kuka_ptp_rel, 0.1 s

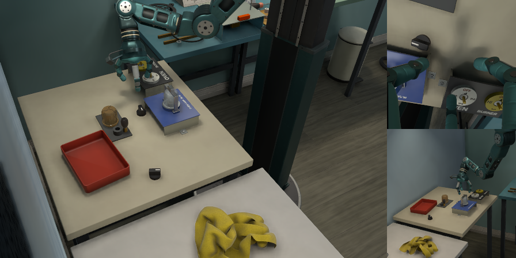R joints 49 30 73 40 -112 86, 408 -289 96, -4 1 -100, -53 -85 2, 77, tips 0 -47 152, 41 23 152, -41 24 152. Torso joints 800. Base. Camera 1097 646 896, -54 -51 -67, -71 71 4

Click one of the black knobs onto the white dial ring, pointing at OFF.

PTP_REL {A1 -1.60, A2 -0.67, A3 0.05, A4 -0.01, A5 0.63, A6 -1.31}
GRIP(78.0)
